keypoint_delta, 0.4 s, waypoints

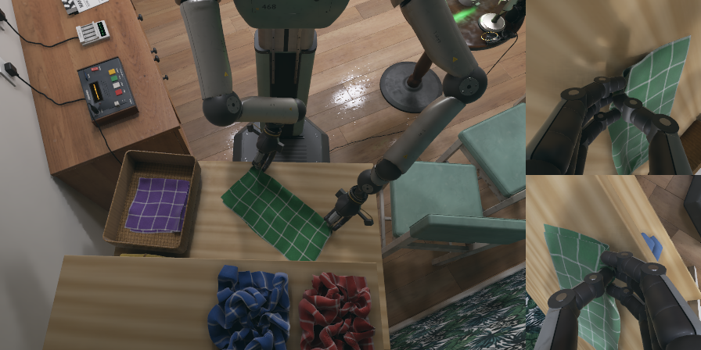R -43 1231 541, -30 86 -41, 50 51 70, 0, tips 0 -9 145, 23 -5 144, 0 7 148, -23 -4 144. L 207 1230 321, -38 87 -31, -68 -49 -54, 0, tips 0 9 144, 23 5 144, 0 -7 148, -23 4 144. Base. Camera 2008, -2 93 38, 100 3 0

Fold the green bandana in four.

R511511511498499497502503503t500510495i500500500m500489495r500499500 L510511512t500491496i500499500m500511495r500500500 B500500500
